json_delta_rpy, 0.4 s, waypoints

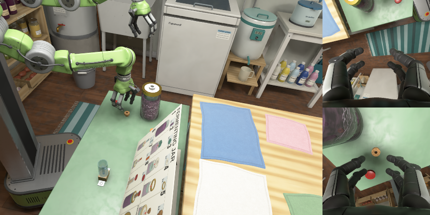R 491 -202 71, 0 0 -100, -77 -64 0, 48, tips 18 -32 147, 18 32 147, -18 32 147, -18 -32 147. L 617 9 329, 22 -12 -97, -76 60 -24, 60, tips 18 38 147, 18 -37 146, -18 -37 146, -18 37 146. Base. Camera 384 -1029 802, 25 70 -66, 96 -25 11

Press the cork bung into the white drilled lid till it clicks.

{"right": {"position": {"x": 0.7, "y": -0.9, "z": -38.4}, "rotation": {"roll": 0.0, "pitch": 0.1, "yaw": 0.0}, "grip": 0.21, "thumb": {"thumb_x": 0.0, "thumb_y": 11.8, "thumb_z": -2.0}, "index": {"index_x": 0.0, "index_y": -13.3, "index_z": -2.0}, "middle": {"middle_x": 0.0, "middle_y": -12.8, "middle_z": -2.0}, "ring": {"ring_x": 0.0, "ring_y": 13.2, "ring_z": -2.0}}, "left": {"grip": 0.48, "index": {"index_x": 0.0, "index_y": -0.3, "index_z": 0.0}, "middle": {"middle_x": 0.0, "middle_y": -0.3, "middle_z": 0.0}, "ring": {"ring_x": 0.0, "ring_y": 0.3, "ring_z": 0.0}}, "base": {"forward": -0.1, "left": 0.0, "turn_left": 0.0}}
